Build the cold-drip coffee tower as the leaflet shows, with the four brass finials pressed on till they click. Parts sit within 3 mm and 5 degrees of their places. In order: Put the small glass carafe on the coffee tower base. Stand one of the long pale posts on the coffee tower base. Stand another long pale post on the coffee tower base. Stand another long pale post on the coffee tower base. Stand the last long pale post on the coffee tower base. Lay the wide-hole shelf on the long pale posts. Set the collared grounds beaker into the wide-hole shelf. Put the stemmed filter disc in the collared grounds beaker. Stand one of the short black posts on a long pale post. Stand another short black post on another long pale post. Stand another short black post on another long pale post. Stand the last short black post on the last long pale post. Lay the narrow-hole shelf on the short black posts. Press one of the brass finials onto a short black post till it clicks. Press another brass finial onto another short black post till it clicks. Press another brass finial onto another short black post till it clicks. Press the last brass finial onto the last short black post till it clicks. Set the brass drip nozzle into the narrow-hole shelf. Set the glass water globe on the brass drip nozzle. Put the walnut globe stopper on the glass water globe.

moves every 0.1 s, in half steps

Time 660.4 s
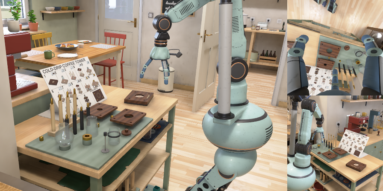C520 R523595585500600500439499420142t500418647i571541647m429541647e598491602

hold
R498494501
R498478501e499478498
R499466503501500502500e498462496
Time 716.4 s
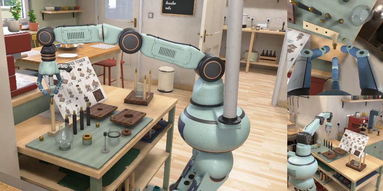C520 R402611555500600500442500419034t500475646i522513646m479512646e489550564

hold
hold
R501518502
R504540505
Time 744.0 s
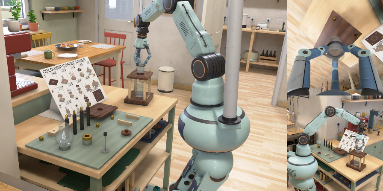C520 R500602695500600500402500518041t500472646i525515646m475515646e541509624

hold
hold
R500510497
R500520497
R500528500
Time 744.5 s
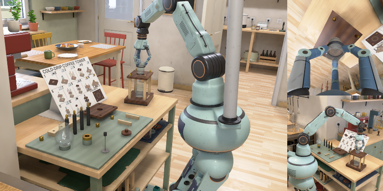C520 R500605694500600500402500518041t500472646i525515646m475515646e541509624

R500532500
R500538500
R500542500i467481480m533482480
R500536500
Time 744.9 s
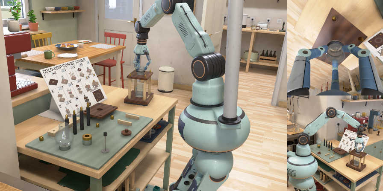C520 R500613695500600500402500518041t500472646i525515646m475515646e539512627

R500526500
hold
hold
hold
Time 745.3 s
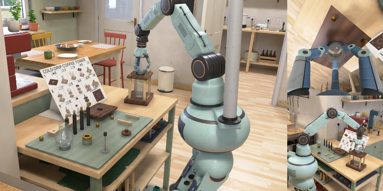C520 R500616695500600500402500518041t500472646i525515646m475515646e539513628

R500502500t500520491i474485487m526486487
Rt500507498i491494497m509495497
Rt500499500i501500500m499500500
Rt500497500i502501500m497501500
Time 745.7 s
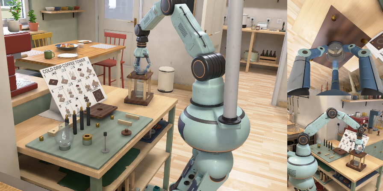C520 R500616695500600500402500518044t500471646i526515646m474516646e539513628

Rt500495500i504502500m496502500
Rt500489500i509505500m491505500
Rm493504500
Rt500495500i505503500
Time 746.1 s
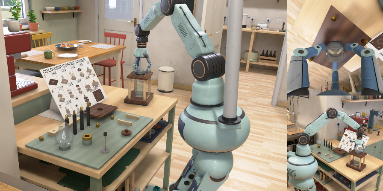C520 R500617695500600500402500518062t500461646i533519647m466520646e539513628

R500496500
R500478500t500500501m500500501
R499460496
R493452469500494500500
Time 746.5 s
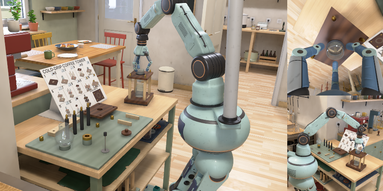C520 R500612694500600500402500518065t500460647i535520646m465521647e539511626

R489454439500486500500
R484472415500480500500
R480496400499476498500
R478510394499476498500
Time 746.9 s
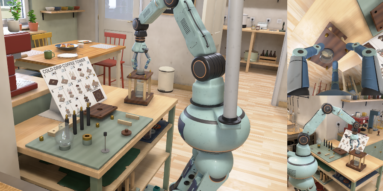C520 R497606677500600500400500504065t500460647i535520646m465521647e541502614

R478514394499474498500
R479514396500474500500
R479516396498476501500
R481516394497476500500
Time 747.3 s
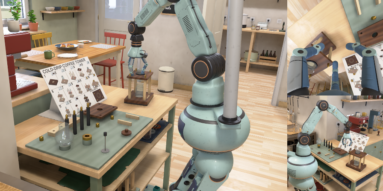C520 R492610654500600501401500485065t500460647i535520646m465521647e541496602

R479516396497476500500
R478516397498476501500
R478518394498474501500
R481518394499474498500
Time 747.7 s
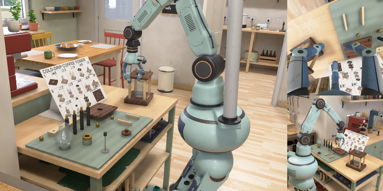C520 R488613631500600501406500467065t500460647i535520646m465521647e541493592

R480516397499476498500
R479516396498476501500
R479516396498476501500
R479518396497476500500
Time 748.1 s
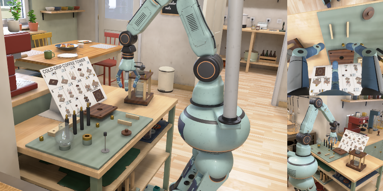C520 R484617608500600501413501450065t500460647i535520646m465521647e540492584

R478518397497476500500
R479516396498476501500
R479516396498474501500
R479518396497476500500
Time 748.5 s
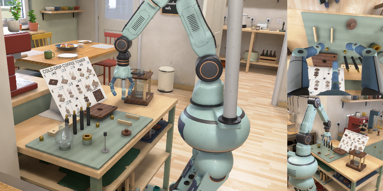C520 R479621585500600501424501435065t500460647i535520646m465521647e537493576

R478518397497476500500
R476516395498476501500
R476516395498476501500
R477518393497474500500
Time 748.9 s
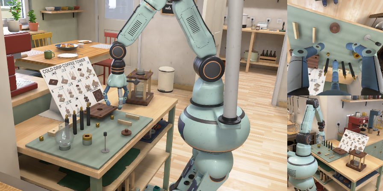C520 R475624562500600501437501422065t500460647i535520646m465521647e531496568

R478518394497474500500
R476518395498476501500
R478516397498476501500
R478516404497478500500
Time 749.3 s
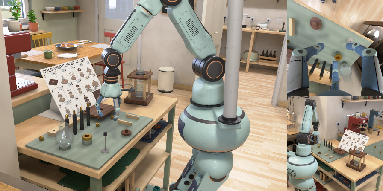C520 R470628539500600501453501412065t500460647i535520646m465521647e525500558

R481516414497480500500
R484518433498484501500
R489520452498488501500
R495520475
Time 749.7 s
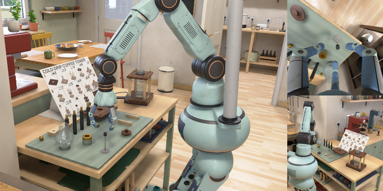C520 R467632524500600500464500407065t500460647i535520646m465521647e521506550

R499518493
R500510500
R498506501
hold
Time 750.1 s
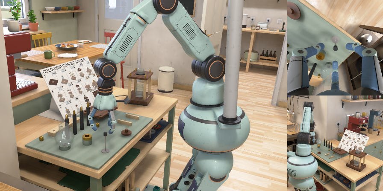C520 R467635523500600500465500406065t500460647i535520646m465521647e520507549

hold
hold
R502516499t500513500i490494500m511493500
R502530499
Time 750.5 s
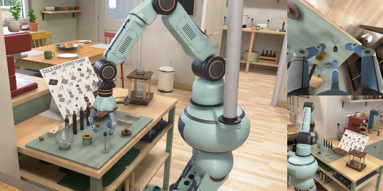C520 R467637523500600500465500406053t500466647i531518647m470517647e519508549

R500530500t500513499i490494500m511493499
R500522500i494497500
Rt500505500i496498500m505497500
R500502500i496498500
